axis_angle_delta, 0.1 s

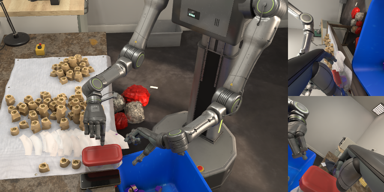R 790 -51 878, 36 39 -85, 57 63 53, 0, tips 26 54 96, 20 58 149, 7 52 89, -12 47 79, -27 46 73. L 700 39 809, 59 -47 -65, 59 80 -3, 105, tips 18 6 148, 28 -117 149, 8 -118 149, -12 -48 79, -26 -47 71. Camera 1425 634 1915, -61 -46 -65, -62 78 3

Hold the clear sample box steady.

right position: 0.0 0.0 -0.9; gripper: 0.0; thumb: -0.1 -0.1 -0.1; index: 0.0 -0.1 0.0; middle: 0.0 0.0 0.0; ring: 0.0 0.0 0.0; little: 0.1 0.0 -0.2
left position: 1.5 -1.3 -1.0; rotation: -0.01 0.12 -0.99 0.5; gripper: 10.6; thumb: 0.0 0.0 0.0; index: 0.0 0.0 0.0; middle: 0.0 0.0 0.0; ring: 0.0 0.0 0.0; little: 0.0 0.0 0.0
